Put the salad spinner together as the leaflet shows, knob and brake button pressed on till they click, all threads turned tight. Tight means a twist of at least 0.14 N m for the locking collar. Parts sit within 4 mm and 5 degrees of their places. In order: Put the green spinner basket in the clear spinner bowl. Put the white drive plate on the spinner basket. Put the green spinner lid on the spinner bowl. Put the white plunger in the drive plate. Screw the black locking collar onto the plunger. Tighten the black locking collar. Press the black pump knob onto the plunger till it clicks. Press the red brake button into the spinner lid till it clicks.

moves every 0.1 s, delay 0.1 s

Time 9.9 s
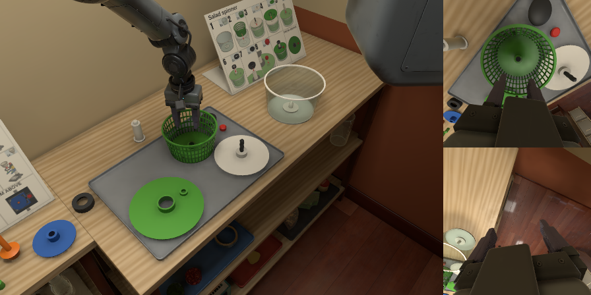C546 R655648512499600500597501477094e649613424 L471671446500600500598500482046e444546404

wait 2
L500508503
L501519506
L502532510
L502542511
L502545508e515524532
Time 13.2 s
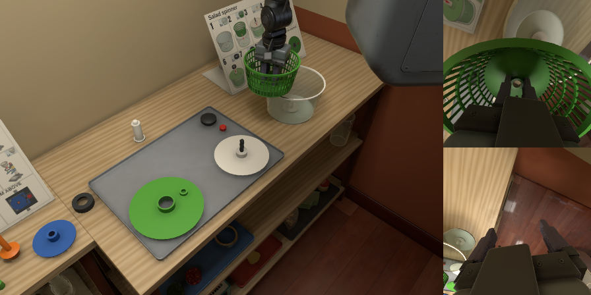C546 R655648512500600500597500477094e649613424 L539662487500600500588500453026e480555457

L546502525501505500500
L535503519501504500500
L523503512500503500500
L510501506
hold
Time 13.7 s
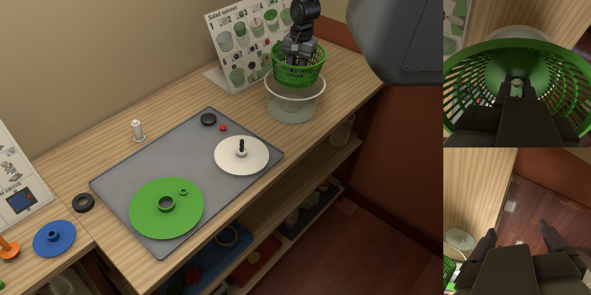C546 R655648512500600500597500477094e649613424 L558664497500600500584500446026e502558467

hold
hold
L500500500
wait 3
L499509500
L499520500
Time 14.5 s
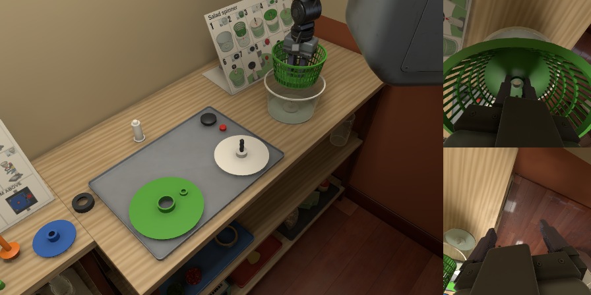C546 R655648512499600500597501477094e649613424 L559664497500600500584500446026e502558467

L500534500
L500544500e516523497
L500547499e518524496
L500542500e518524494
L500532500e514519494
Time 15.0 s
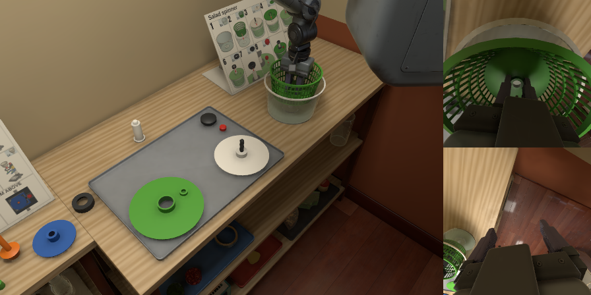C546 R655648512500600500597500477094e649613424 L558683497500600500584500446026e509568466

L500522500
L500516500
L500513500
L500507500
hold
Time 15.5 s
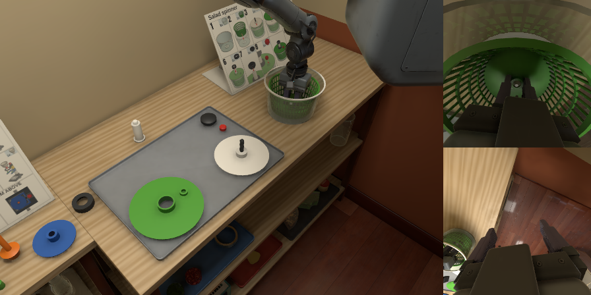C546 R655648512500600500597500477094e649613424 L558696497500600500584500446026e515577463

hold
L500501500500500500510
L500501500500500500509
hold
hold
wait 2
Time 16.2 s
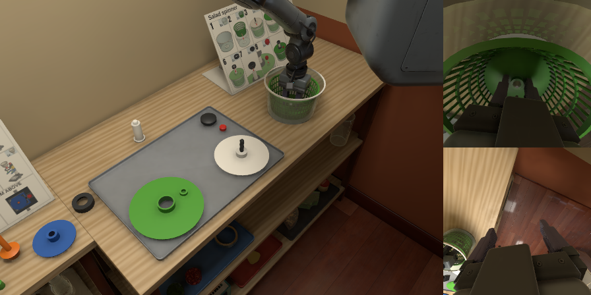C546 R655648512499600500597501477094e649613424 L558697497500600500584500446036e516577463

hold
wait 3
L500490500
L499478500
L497462499500501500500
L496450495500502500519e472469507
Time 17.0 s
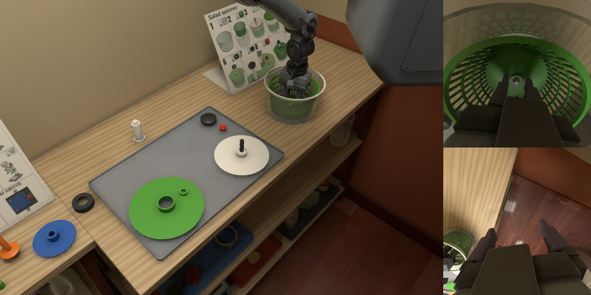C546 R655648512499600500597501477094e649613424 L558692497500600500584500446035e513574464

L489446487500503500500e465465504
L481450477499503500500e459468497
L472464466499503500500e455476489
L466478458499504500500e453482482
L462491452499504500500
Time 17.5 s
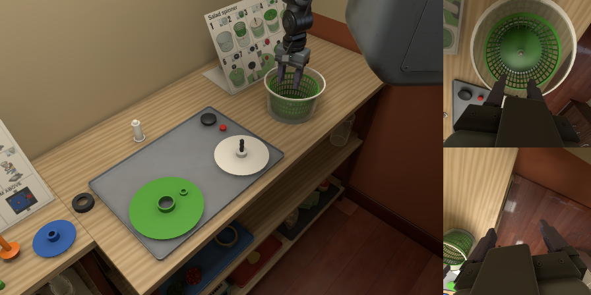C546 R655648512499600500597501477094e649613424 L550666487500600501582500442053e492558463

L461499452500503500500
L462507452500503500500
L463511453499503500500
L463514454499503500500e467500466
L463516455500503500500e469500463
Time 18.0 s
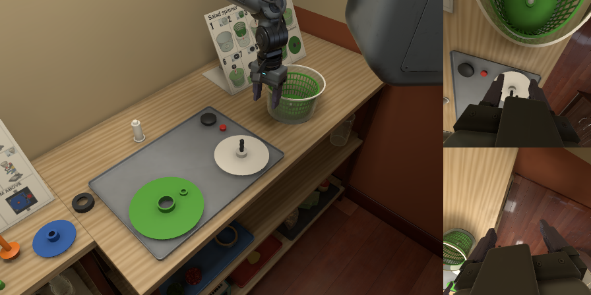C546 R655648512499600500597501477094e649613424 L529666461500600500578500437054e468556447

L464517456500503500500e471500461
L467516458500503500500e474502458
L475512469500502500500e480503463
L483508480500501500500
L492504491
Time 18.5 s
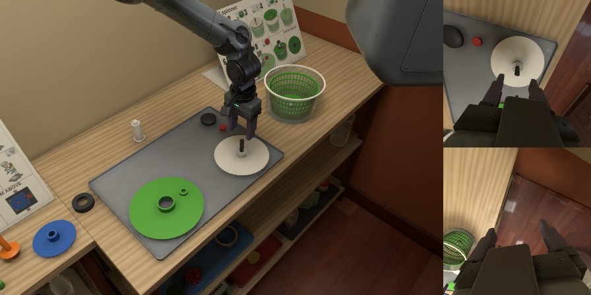C546 R655648512499600500597501477094e649613424 L510675439500600500574500433054e453556426

hold
L500500500
hold
hold
L502506503
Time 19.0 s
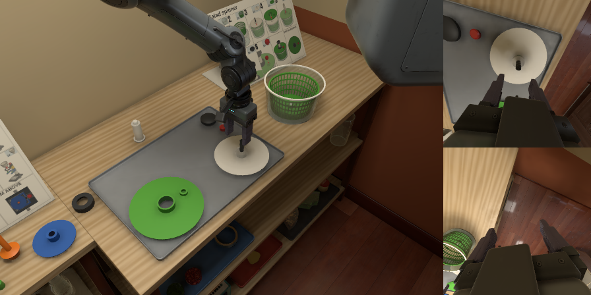C546 R655648512499600500597501477094e649613424 L508676436500600500574500433054e452556423

L505514506
L507525508
L508533508
L506535506
L503531503500500500472
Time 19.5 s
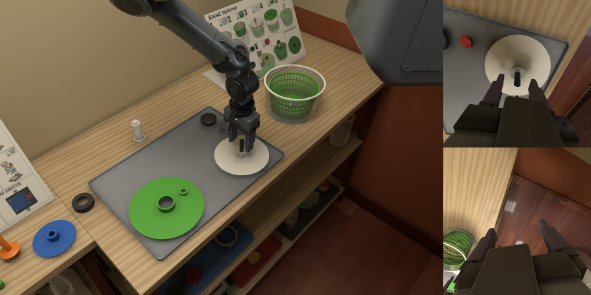C546 R655648512500600500597500477094e649613424 L511688440500600500574500433054e457563429

L500522501
L500513500
L500506501e503502504
hold
hold
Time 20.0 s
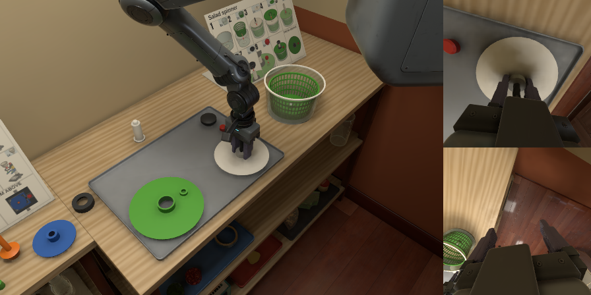C546 R655648512499600500597500477094e649613424 L511697440500600500574500433035e462570432

hold
L500489500
L501476501500501500500
L504461505
L509449512500502500500e491474501
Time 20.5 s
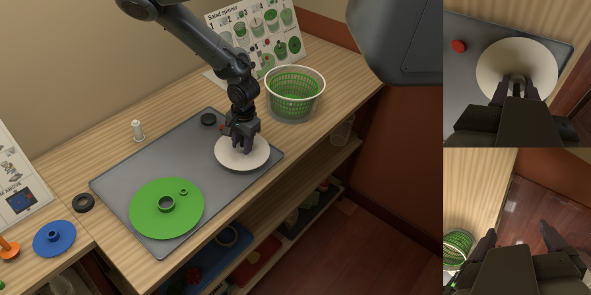C546 R655648512499600500597501477094e649613424 L512690441500600500573500432035e460567431

L517448522500503500500
L525454532
L532464539499502500500
L536473545499503500500e531493541
L539482548500503501500e537495543
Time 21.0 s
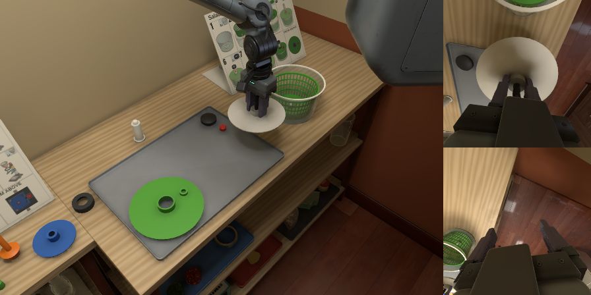C546 R655648512500600500597500477094e649613424 L525665456501600500570499429035e462557439

L541489549500503501500e541499540
L540495549500503500500e543501535
L540498550501502500500e544502530
L539502548501502500500e545503526
L537506544500503500500e546504522
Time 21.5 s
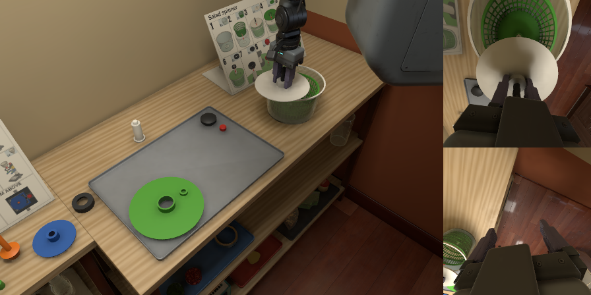C546 R655648512500600500597500477094e649613424 L547661484500600500567500426035e485556460

L528506534
L518505523
L508503511
hold
hold
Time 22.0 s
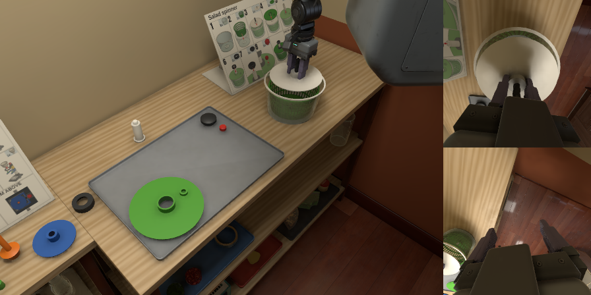C546 R655648512500600500597500477094e649613424 L559664497500600500565500424035e503558467

hold
hold
L500506500
L499513500
L500519500
L500520500
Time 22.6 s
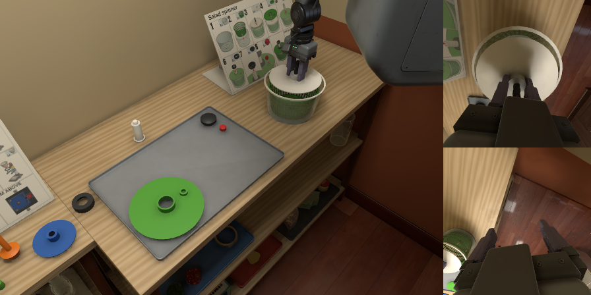C546 R655648512499600500597500477094e649613424 L558667497500600500565500424035e503560467

L500516500
L499511500
L500505500
hold
hold
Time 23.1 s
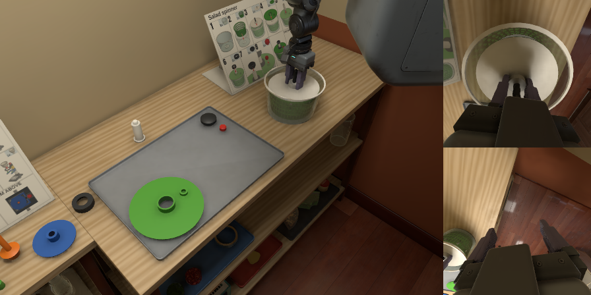C546 R655648512499600500597500477094e649613424 L558674497500600500565500424035e505564466

hold
L500500500500501500510
L500500500500501500509
L500500500500500500500
hold
hold
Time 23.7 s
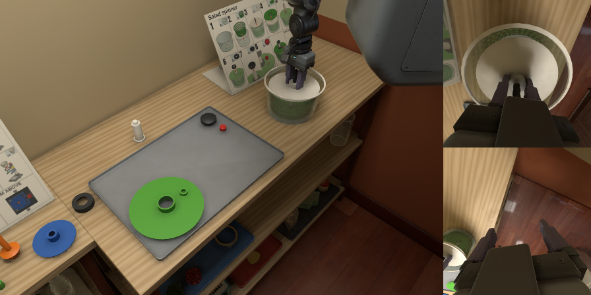C546 R655648512499600500597501477094e649613424 L558674497500600500564500424035e505564466

hold
hold
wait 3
L499489500
L499476500
L499460500e487476503
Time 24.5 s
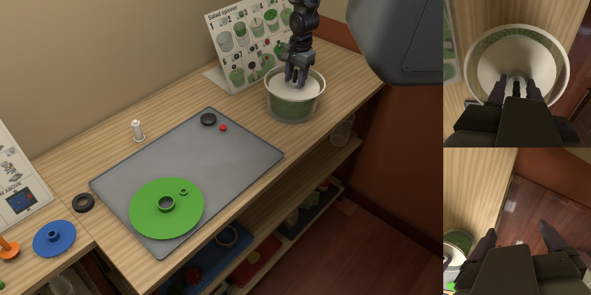C546 R655648512499600500597500477094e649613424 L558671497500600500564500424044e505563466

L499449498500500500522e484469503
L488453488e475474497
L476466475500499500500e464480489
L465481464
L459492457499499500500
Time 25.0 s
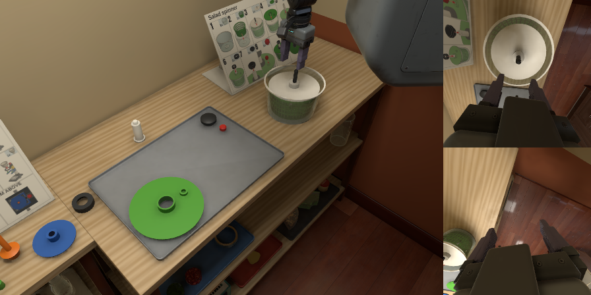C546 R655648512499600500597501477094e649613424 L551648490500600501565501424062e492550465

L457501454
L457505454
L457508454500499500500
L457511455e461499457
L457512455e463497453
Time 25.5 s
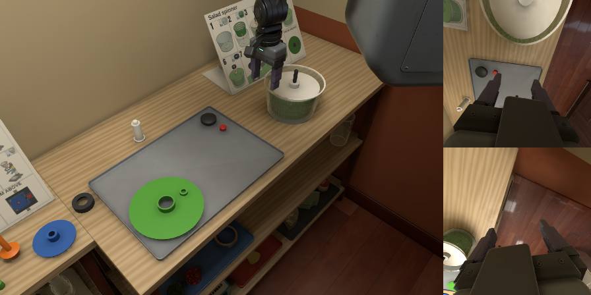C546 R655648512499600500597501477094e649613424 L527650464500600501566500425066e466549446

L458513456499499500500e467498450
L458514455
L458515456
L458516456500499500500
L458516456
